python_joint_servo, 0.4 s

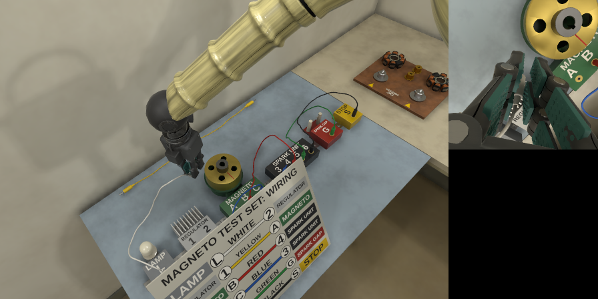R joints 122 19 35 97 -59 -54 -55, 774 -127 947, -2 -10 -99, -96 -29 4, 11. Torso joints 689. Camera 371 102 1626, 45 -38 -81, -71 -70 -7
arm.servo_j([2.131, 0.329, 0.606, 1.690, -1.035, -0.944, -0.963])
arm.gripper.move(0.011)
torso.move(0.689)

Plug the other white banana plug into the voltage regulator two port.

arm.servo_j([2.071, 0.545, 0.724, 1.847, -0.918, -0.777, -1.037])
arm.gripper.move(0.000)
